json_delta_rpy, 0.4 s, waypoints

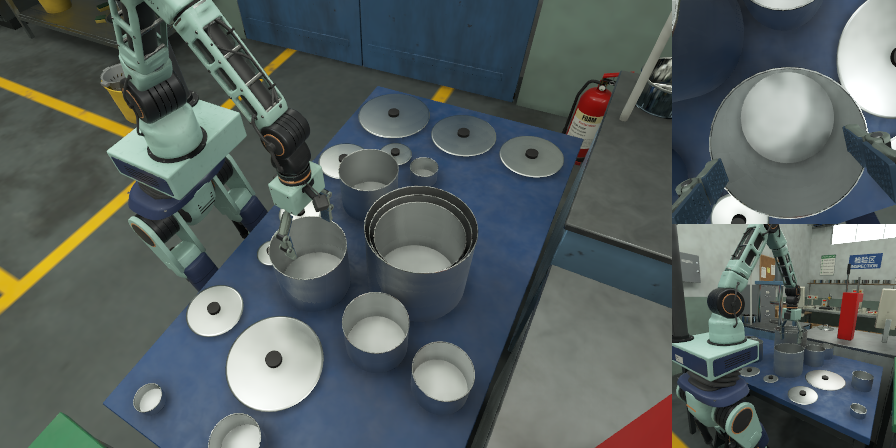R 441 -47 199, 2 0 -100, -11 -99 0, 113. Base. Camera 866 -507 971, -39 51 -77, 85 51 -9

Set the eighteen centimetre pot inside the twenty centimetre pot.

{"arm": {"position": {"x": -12.0, "y": -2.8, "z": -21.8}, "rotation": {"roll": -0.1, "pitch": 0.4, "yaw": -0.7}}}
